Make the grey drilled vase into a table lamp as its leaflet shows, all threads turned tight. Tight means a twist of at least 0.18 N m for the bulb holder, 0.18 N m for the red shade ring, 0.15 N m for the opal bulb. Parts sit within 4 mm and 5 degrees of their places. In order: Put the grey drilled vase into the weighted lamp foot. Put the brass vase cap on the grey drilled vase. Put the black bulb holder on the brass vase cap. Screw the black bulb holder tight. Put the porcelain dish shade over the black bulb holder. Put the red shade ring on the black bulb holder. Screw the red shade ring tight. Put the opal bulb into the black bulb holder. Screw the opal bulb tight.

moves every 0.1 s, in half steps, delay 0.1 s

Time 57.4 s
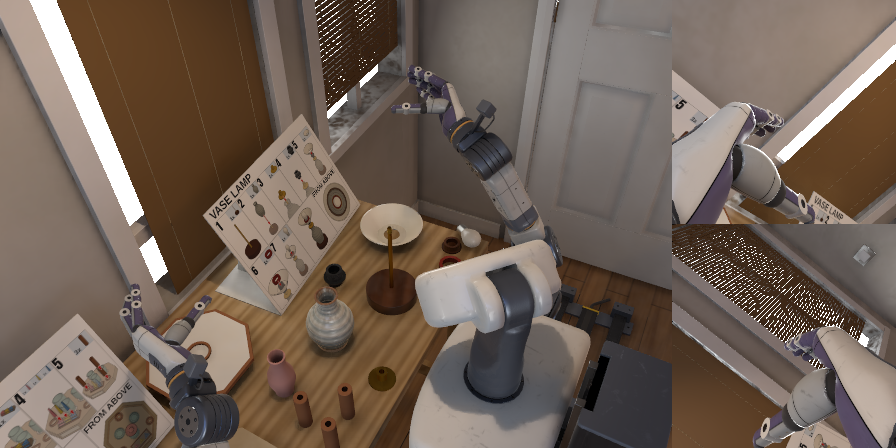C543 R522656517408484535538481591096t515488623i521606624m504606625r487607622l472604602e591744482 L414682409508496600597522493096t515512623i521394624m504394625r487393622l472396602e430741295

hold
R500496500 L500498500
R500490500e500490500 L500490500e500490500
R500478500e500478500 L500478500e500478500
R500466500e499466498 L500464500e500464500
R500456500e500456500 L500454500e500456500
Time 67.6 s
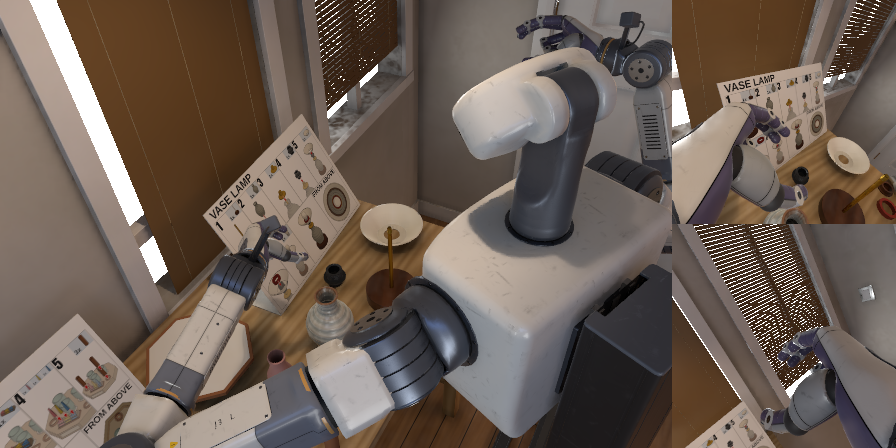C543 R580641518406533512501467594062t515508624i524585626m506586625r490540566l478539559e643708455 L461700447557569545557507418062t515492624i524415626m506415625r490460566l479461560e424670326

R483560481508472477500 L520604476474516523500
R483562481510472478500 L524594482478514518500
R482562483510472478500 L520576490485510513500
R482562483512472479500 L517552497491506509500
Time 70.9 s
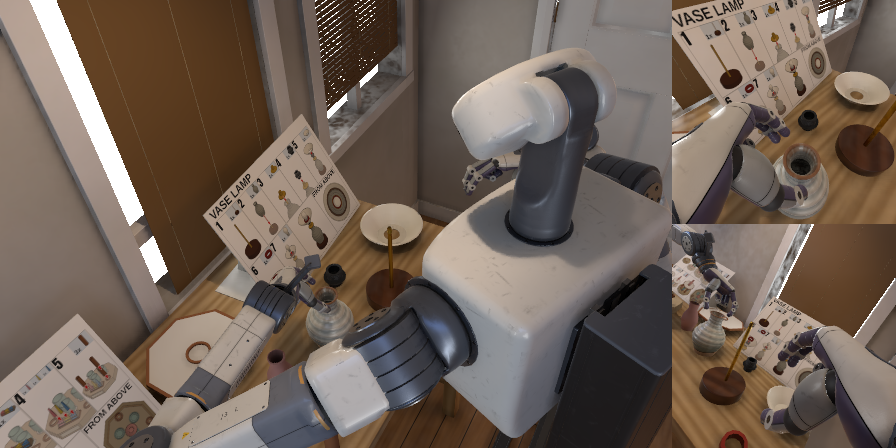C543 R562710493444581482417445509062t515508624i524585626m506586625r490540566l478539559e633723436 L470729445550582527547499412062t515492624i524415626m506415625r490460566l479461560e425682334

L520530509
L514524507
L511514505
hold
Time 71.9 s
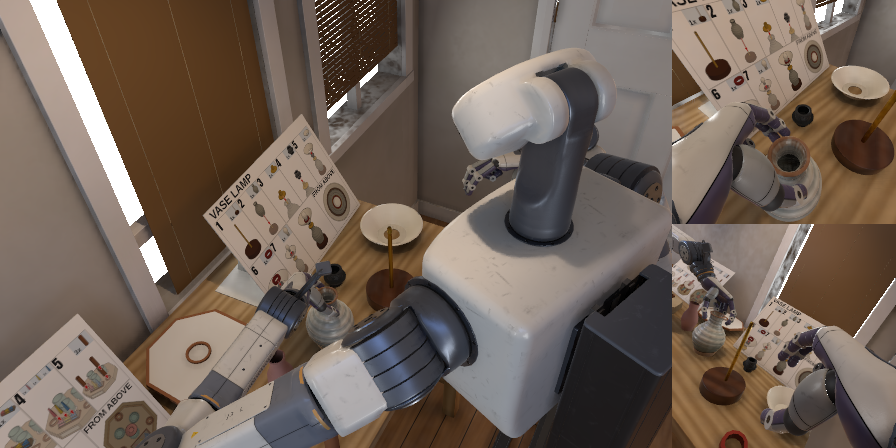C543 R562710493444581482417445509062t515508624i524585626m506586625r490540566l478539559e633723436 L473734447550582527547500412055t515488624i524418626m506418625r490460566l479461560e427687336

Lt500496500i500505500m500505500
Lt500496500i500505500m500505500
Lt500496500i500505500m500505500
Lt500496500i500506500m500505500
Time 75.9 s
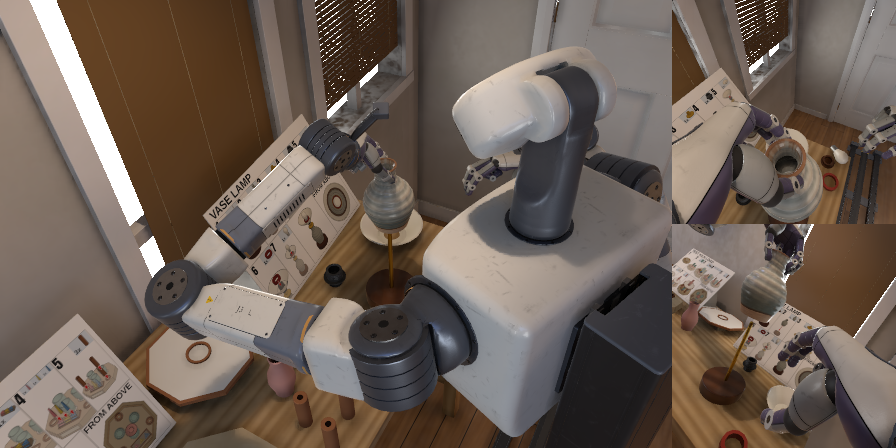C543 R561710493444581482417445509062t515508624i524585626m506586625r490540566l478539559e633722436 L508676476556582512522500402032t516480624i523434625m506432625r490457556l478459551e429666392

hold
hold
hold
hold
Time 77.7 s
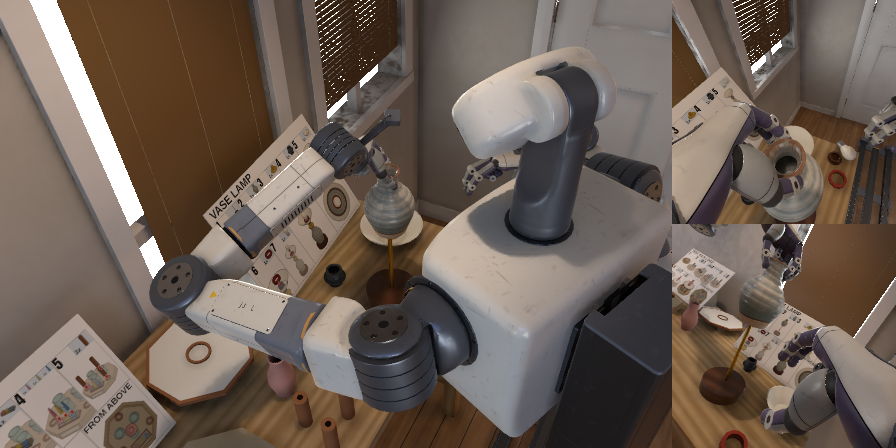C543 R562710493444581482417445509062t515508624i524585626m506586625r490540566l478539559e633722436 L509680476549586512522501403032t515480624i523434625m506432625r490457556l478459551e430666394

L500512500
L501508498
hold
hold
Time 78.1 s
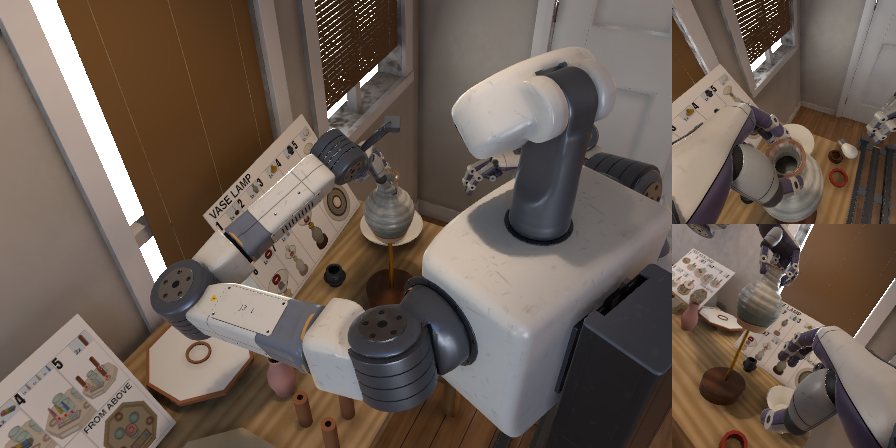C543 R562710493444581482417445509062t515508624i524585626m506586625r490540566l478539559e633722436 L509682476550586512522501403032t515480624i523434625m506432625r490457556l478459551e430667394

hold
L500510500e497500496
L500528500e497512492
L500558500e500530487
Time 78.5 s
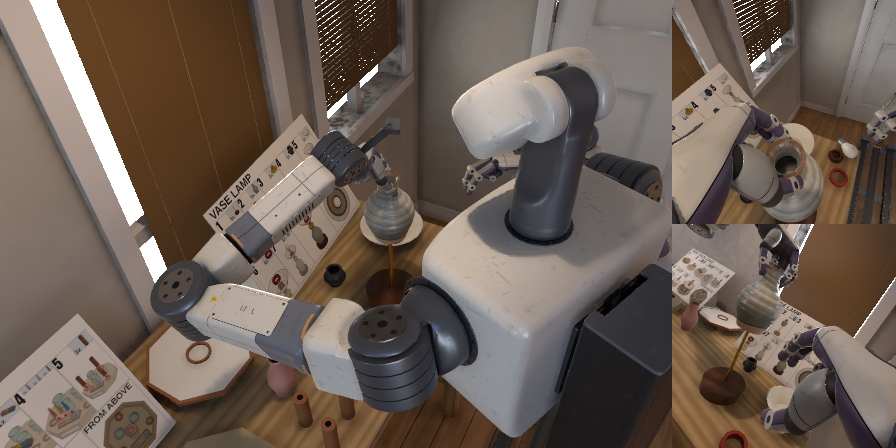C543 R562711493444581482417445509062t515508624i524585626m506586625r490540566l478539559e633722436 L509686476549586512522501403032t515480624i523434625m506432625r490457556l478459551e430668393

L501580498e505544485
L501598498e506554478
L500604500e508558477
L500608500499500502500e512558479
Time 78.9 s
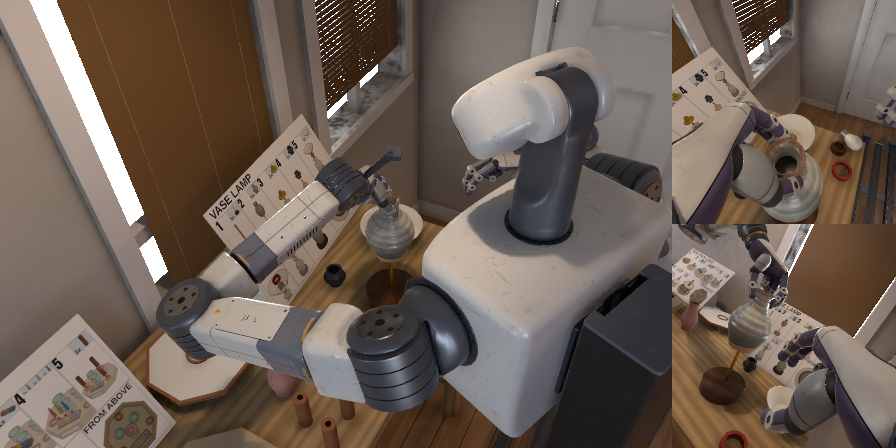C543 R561710493444581482417445509062t515508624i524585626m506586625r490540566l478539559e633722436 L509702476550586512522501402032t515480624i523434625m506432625r490457556l478459551e431677390

L501606498e513556477
L501594498e514548480
L499580497e511540481
L498556499e508528488
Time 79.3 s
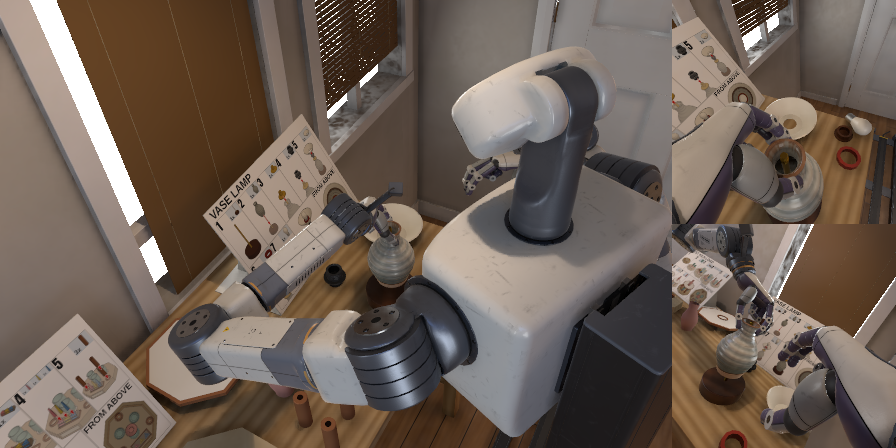C543 R562710493444581482417445509062t515508624i524585626m506586625r490540566l478539559e633722436 L509722476549587512522501402032t515480624i523434625m506432625r490457556l478459551e434687386

L499538497e506518492
L500518500e504510497
L501510498e503504499
hold
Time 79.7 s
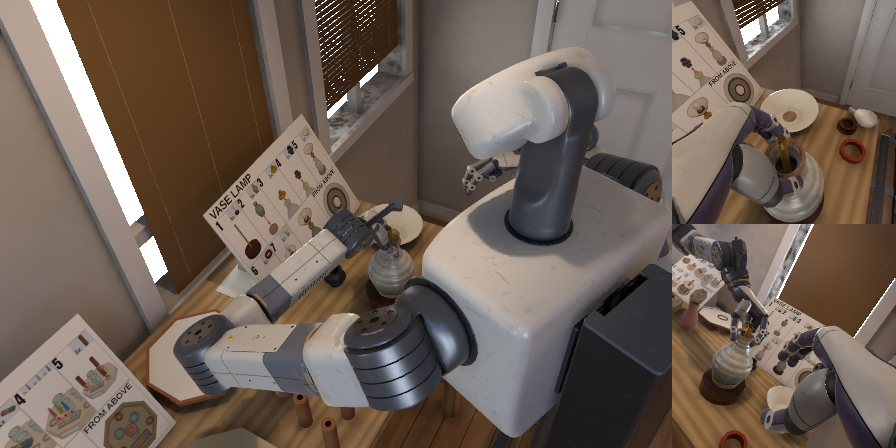C543 R562710493444581482417445509062t515508624i524585626m506586625r490540566l478539559e633723436 L509726476549586512522501402032t515480624i523434625m506432625r490457556l478459551e434689385

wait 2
Lt503476494i499510497m499512496
L498498499t501492499i500503499m500504499
Lt500501500i500499500m500499500
L498498499t500503500i499497500m500497500
Lt500505500i499495500m500495500
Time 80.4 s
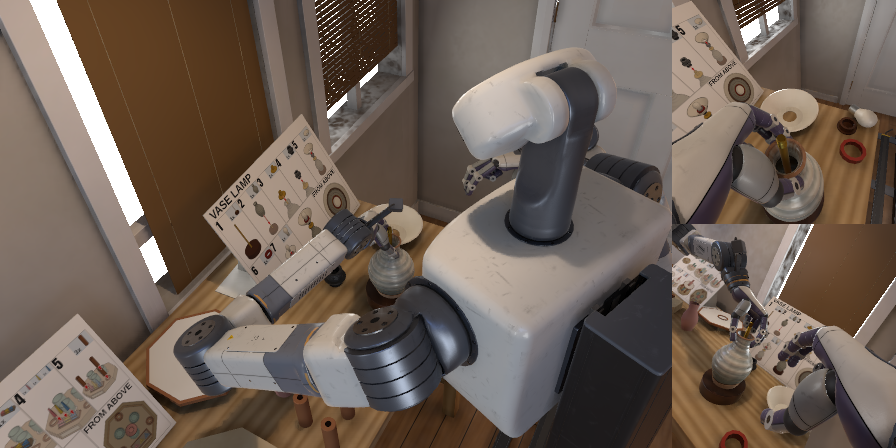C543 R562710493444581482417445509062t515508624i524585626m506586625r490540566l478539559e633723436 L509726476549587512522501402038t515483624i523431625m506429626r490457556l478459551e434689385

L498498499t500513500i500482500m500484500r500502504l501501504
L496494498t500509500i500483500m500487500l500501503
L494490499t500504500i500489500r500502507l501502506
L489480499i500498500m500499500r500501504l500500503
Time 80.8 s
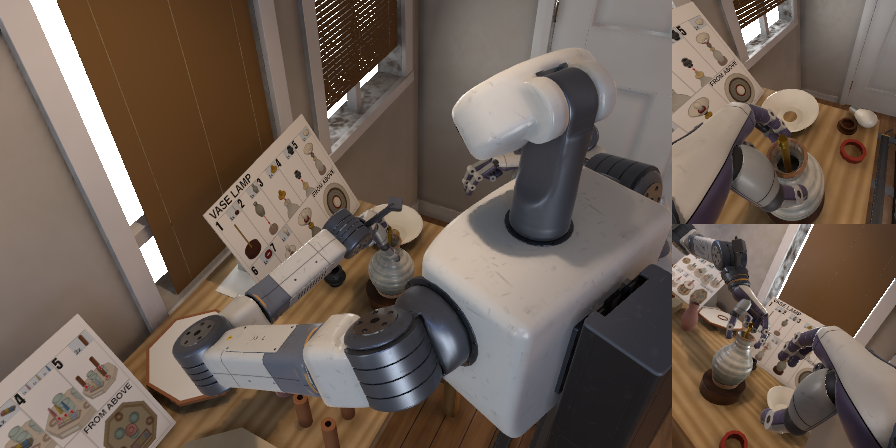C543 R562710493444581482417445509062t515508624i524585626m506586625r490540566l478539559e633723436 L508724476549586512522501402062t515492624i523415625m506415626r490459562l478460556e434689384

L485474495r500500504l500500503
L479464488501502503500r500500502l500500502
L475464477500504504500r500500502l501501503
L478468463498510508500r500500502l501500501
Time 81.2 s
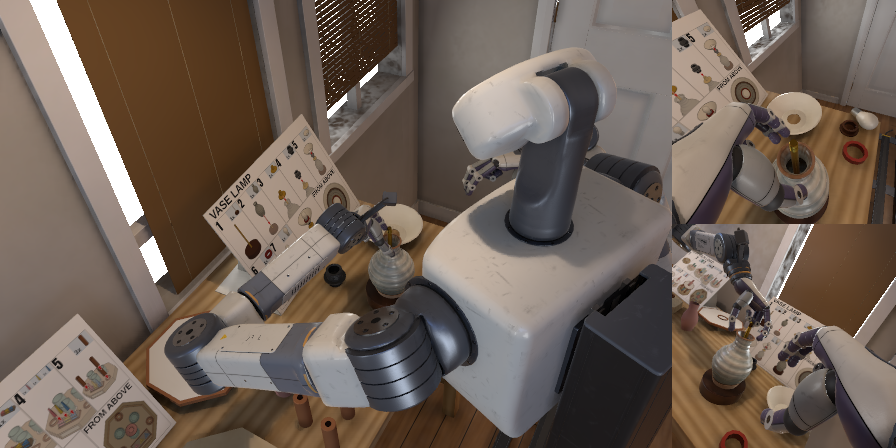C543 R562710493444581482417445509062t515508624i524585626m506586625r490540566l478539559e633723436 L504718473547587511521501402060t515491624i523415626m506416626r490459565l479461559e431685382

L481480447498516510500l500500501
L488494428497524516500r500501501
L493506412498530519500e470466451
L495516403497532521500
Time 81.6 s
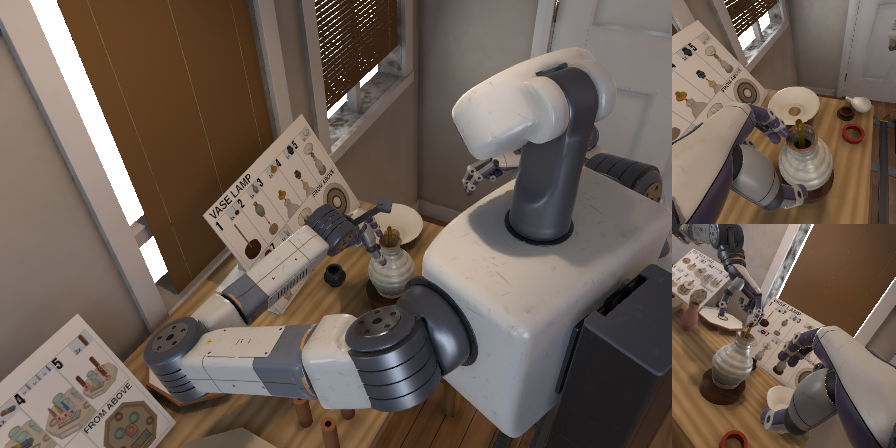C543 R562710493444581482417445509062t515508624i524585626m506586625r490540566l478539559e633723436 L502717459539592503505502400060t515491624i523415626m506416626r490460566l478461560e426679375

L496522401499534522500
L499530404501534522500
L499536409501536522500
L499546413502536523500
